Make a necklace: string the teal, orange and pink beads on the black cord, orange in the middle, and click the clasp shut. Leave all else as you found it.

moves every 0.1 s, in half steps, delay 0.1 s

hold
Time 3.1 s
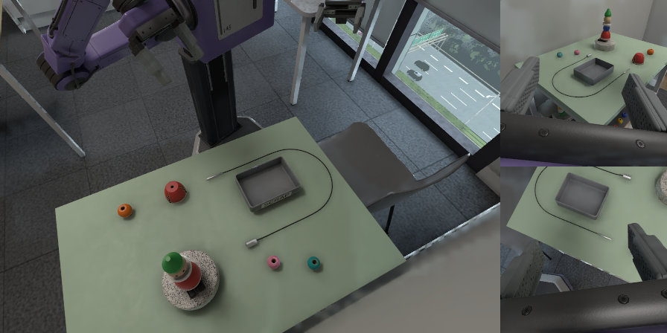C558 R462590369554575463448495415094e375610396 L553603427465507407408517536094e585592561

B502500495
B508500486
B512500478
B510500482
hold
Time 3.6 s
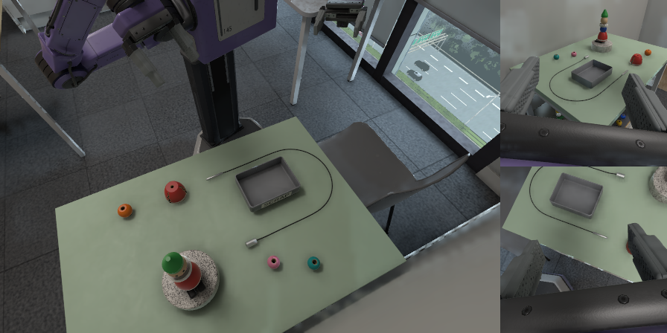C558 R459590367553575460444495417094e373610397 L552603420461507408410517540094e589592554

B501500498
B501500498
B502500495
B503500493
B505500491
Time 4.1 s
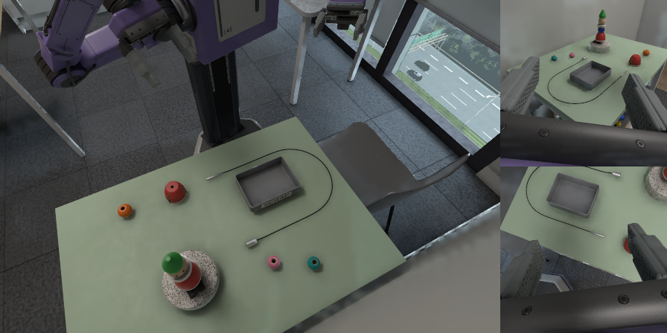C558 R457590366552575459443495418094e372610398 L551603419459507409410517541094e591592551

B506500490
B506500489
B506500488
B507500486
B508500485
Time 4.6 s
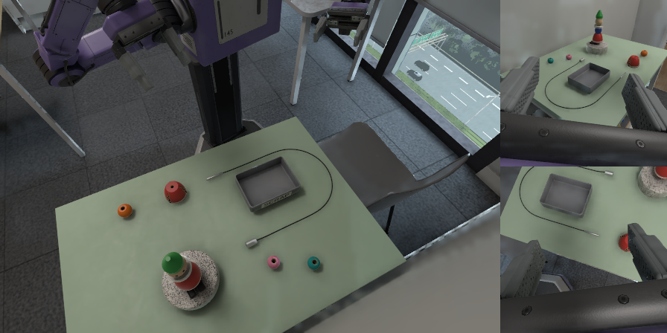C558 R454590364550575457440495420094e371610400 L550603413456507411412517545094e595592544

B509500484
B509500483
B509500483
B509500482
B510500482
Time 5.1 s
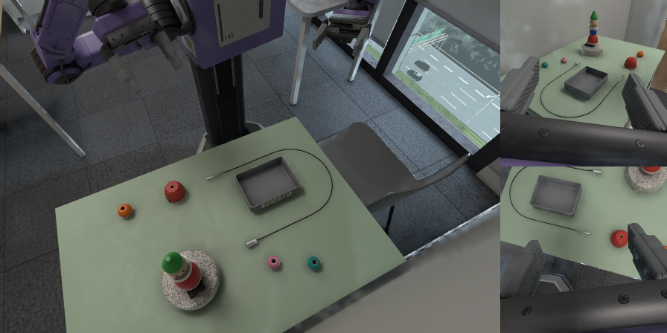C558 R449590361548575454435495424094e368610402 L548603404450507413415517550094e601592532

B510500482
B510500482
B509500482
B509500483
B509500484
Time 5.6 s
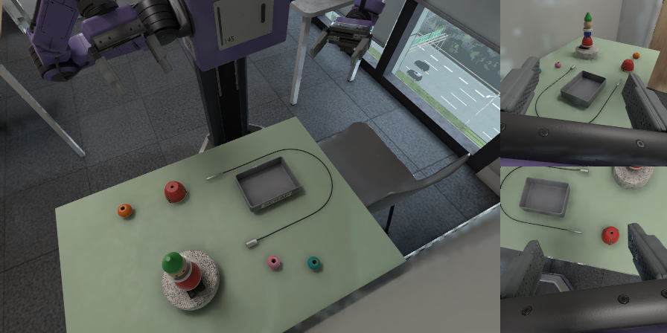C558 R444590359544575451430495429094e365610405 L545603395445507417419517556094e606592519

B509500484
B508500485
B507500486
B507500487
B506500489
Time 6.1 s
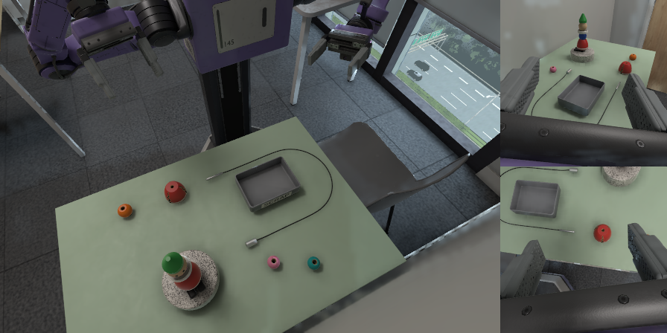C558 R439590357542575449426495433094e363610407 L542603387440507420422517560094e610592508

B505500490
B505500492
B504500493
B503500495
B502500497
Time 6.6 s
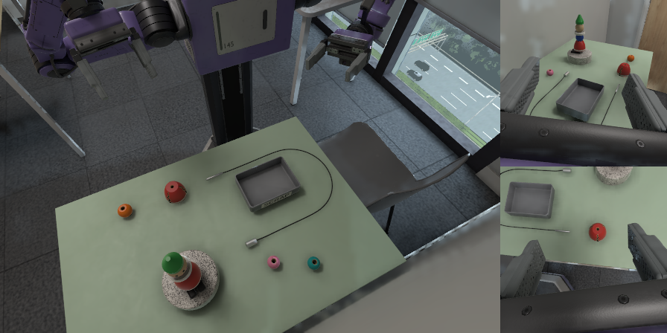C558 R436590356540575448424495435094e362610409 L540603383438507422424517563094e612592501

hold
B500500499
hold
B501500498
B502500496
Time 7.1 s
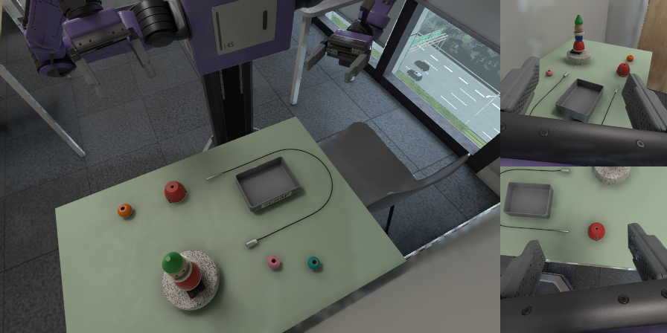C558 R436590356540575447424495436094e362610409 L540603382437507423424517563094e613592499

B503500495
B503500494
B504500493
B504500492
B504500492
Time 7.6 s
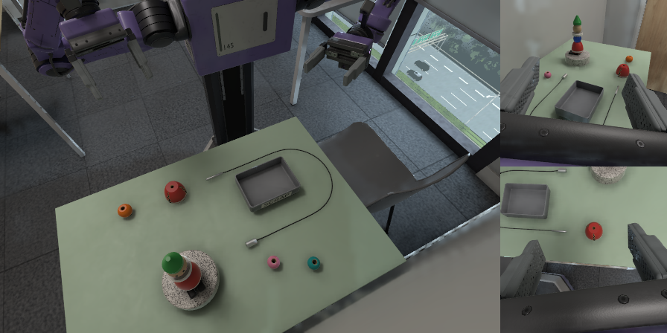C558 R434590355539575446422495437094e361610410 L539603379436507424426517565094e614592495

B504500492
B505500491
B505500491
B505500491
B504500492
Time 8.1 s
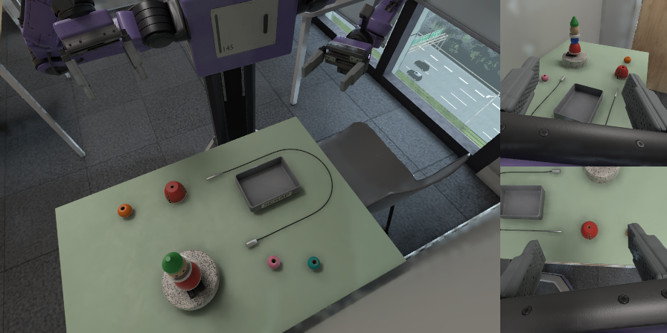C558 R431590355537575445420495440094e360610412 L537603375433507426428517567094e615592489

B504500492
B504500493
B504500494
B499500501
hold
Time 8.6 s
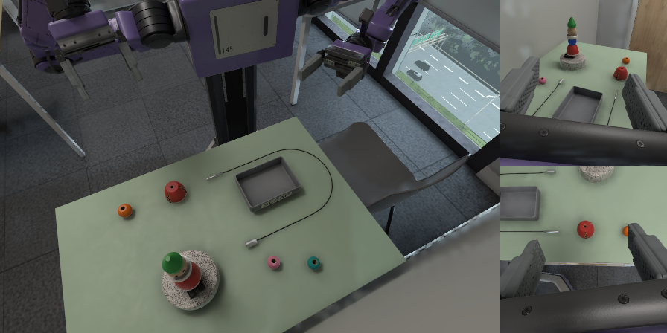C558 R429590354535575444419495442094e359610413 L535603372431507428429517569094e616592483

hold
hold
hold
hold
hold
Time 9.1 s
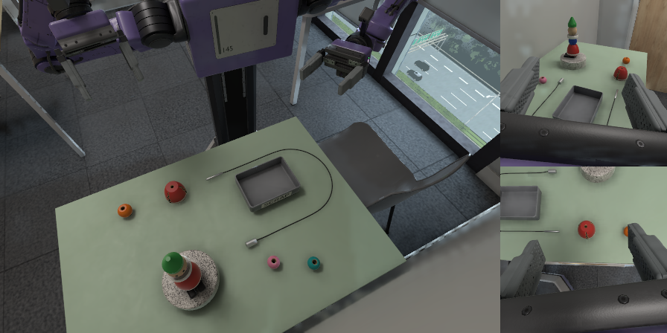C558 R429590354536575445419495441094e359610413 L535603373432507427429517568094e616592484

hold
hold
hold
hold
hold
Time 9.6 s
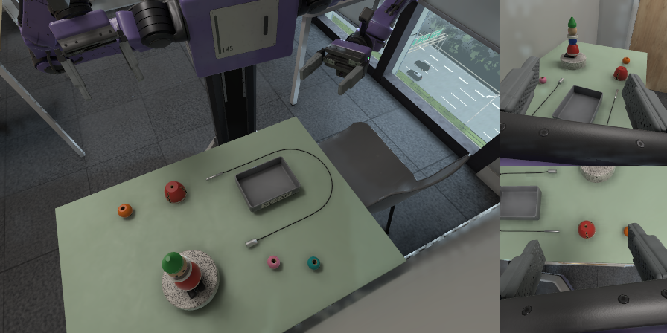C558 R429590354536575445419495441094e359610413 L535603373432507427429517568094e616592485

hold
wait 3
B499500503
B497500507
B495500509
B495500508
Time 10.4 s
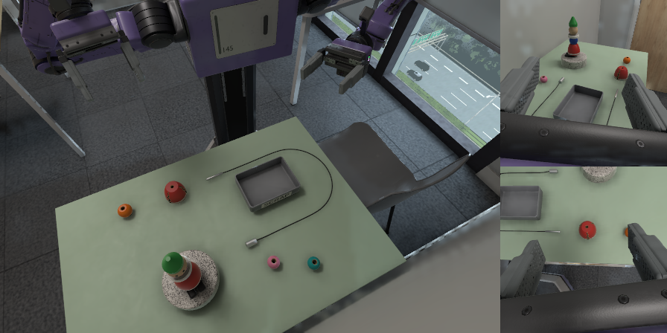C558 R430590354536575445420495440094e360610412 L536603374433507426428517567094e616592486

B501500499
R498500499 L498500499
R498502495 L499502493
L497502492500500500460
L490502493499494497460
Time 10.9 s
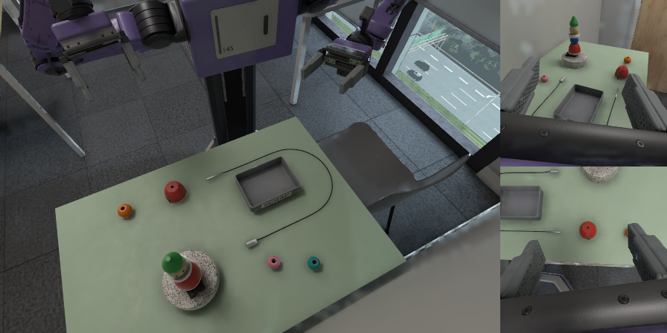C558 R431591354536575445420495440094e360610412 L536603374433507426428517567094e616592487

R500498504 L482504482500488496460
R503500499 L477512471501482494479e507518454
L472516462503480495500e508534442
L468516460504476493500
L467514459501476494500
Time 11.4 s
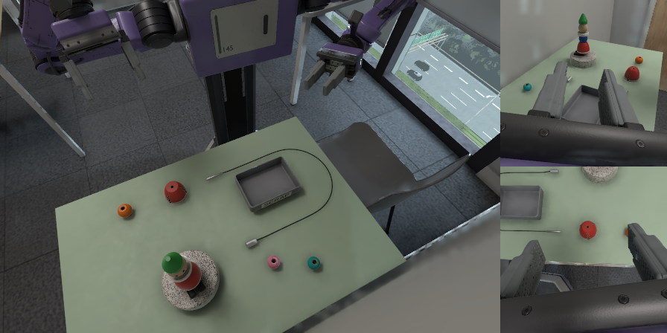C558 R431590354536575445420495440094e360610412 L532605369440510420423519560037e617594480

L459514456502474492500
L444526441507470486500
L428540434515470478500
L417554437525476472500
L416560452533486469500
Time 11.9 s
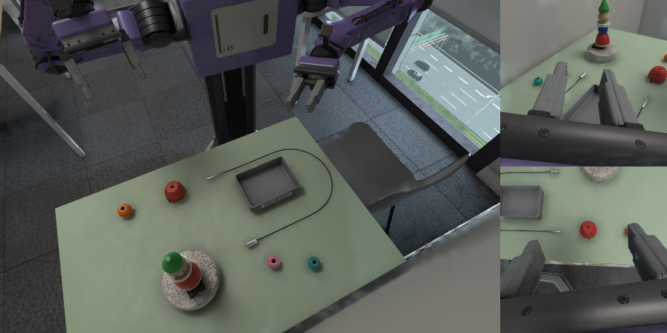C558 R431590355536575445420495440094e360610412 L522610358457519412415524546037e615595458

L422564468538496467500
L430562479540504468500
L439560488542510469500
L444558492541512471500
L446554496543514472500
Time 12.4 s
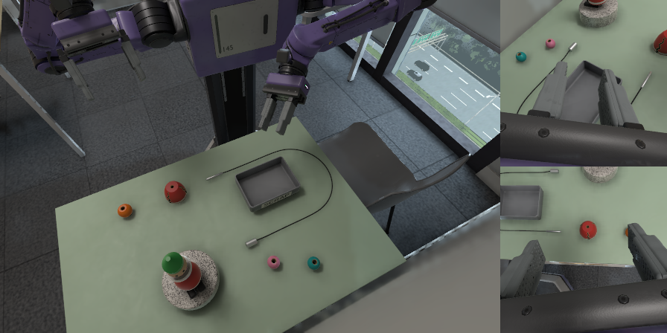C558 R431590354536575445420495440094e360610412 L507622352466549420420530553037e601582435

L448554497543514472500e429462445
L449552500543516472500
L449550500542516474500
L449550500542516474500
L449550500544514475500
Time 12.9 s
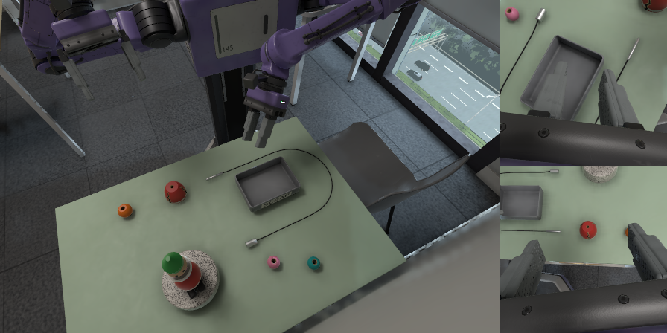C558 R431590354536575445420495440094e360610412 L496633352471576442432527568037e586574424

L448550501544514475500
L448550501544516475500
L450548502542516474500
L450548502542516474500
L448548501541516476500
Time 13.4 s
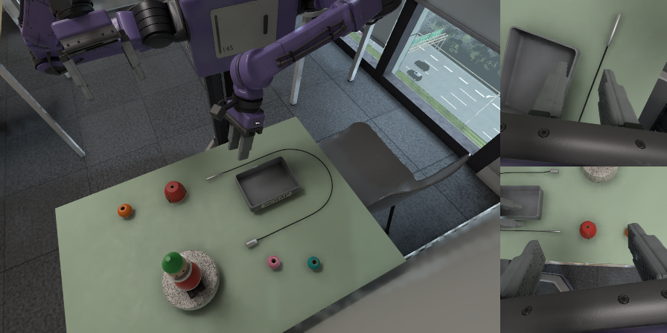C558 R431590354536575445420495440094e360610412 L486643351483594470444516581037e567574413

L450546502538514476500
L455540500535512479500
L464532500528510483500
L473524500520508486500
L482516500513506491500
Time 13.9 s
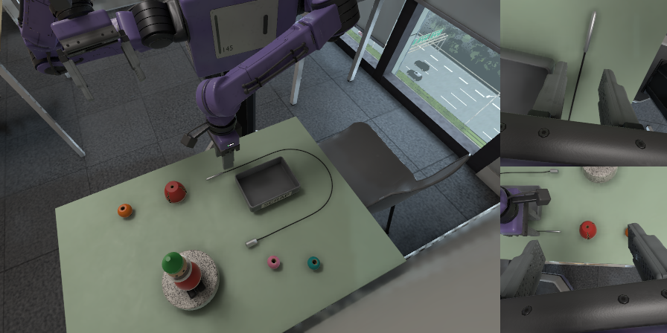C558 R430590354536575445420495440094e360610412 L477652352497600495453503588037e544581407

L488508501507504495500
hold
hold
hold
hold
L502526496500500500487
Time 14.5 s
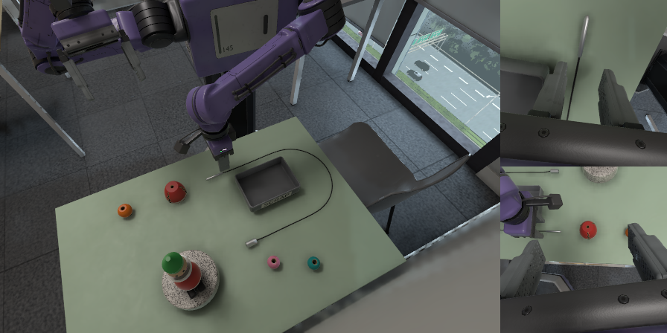C558 R431590354537575445420495440094e360610412 L475653352500600500455500589037e537583406

L503548495
L505560494
L503554495
L504542497
L501530498
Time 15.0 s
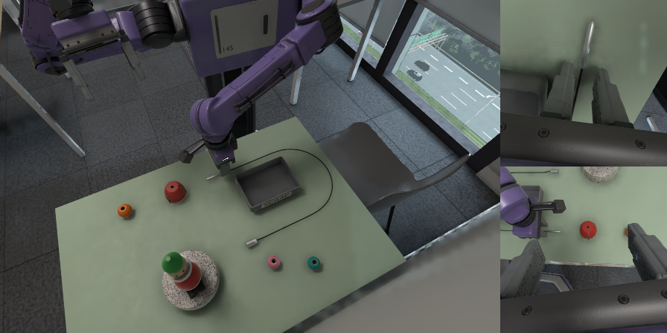C558 R431590354537575445420495440094e360610412 L476662351500600500455500589024e537588405

L500520500
L500512500
hold
hold
hold
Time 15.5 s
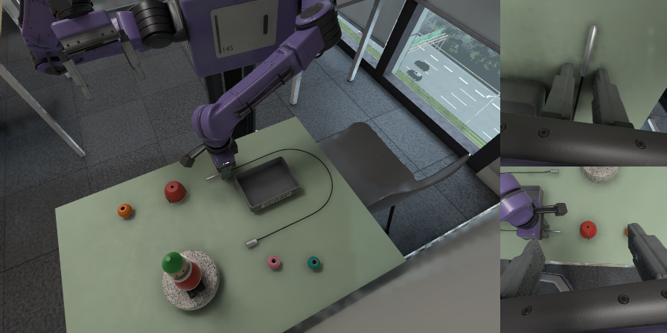C558 R431590354537575445420495440094e360610412 L476666351500600500455500589024e536590405

hold
L500502500
hold
L500504500
L500504500
L500506500
L500500500
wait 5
R500500500500500500460 L500500500500500500476
